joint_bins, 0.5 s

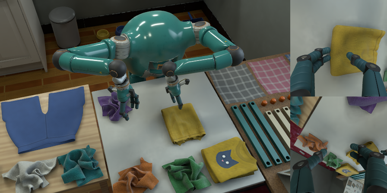R joints 137 98 -76 116 110 -88 -89, 485 -272 977, 26 14 -96, -75 65 -11, 59, tips 0 -39 146, 12 37 146, -12 37 147. L joints 139 37 -85 112 -82 95 104, 416 -4 849, 20 22 -95, 98 -1 20, 40, tips 0 29 145, 12 -28 146, -12 -28 146. Torso joints 305. Base. Camera 1166 -433 1993, -58 19 -79, 29 96 2

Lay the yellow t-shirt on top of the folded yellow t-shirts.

129 133 130 129 130 127 132 120 128 128 128 128 128 128 128 128 128 127 124 126 128 127 128 133 81 128 128 128 128 128 128 128 128 128 128 128 128 128
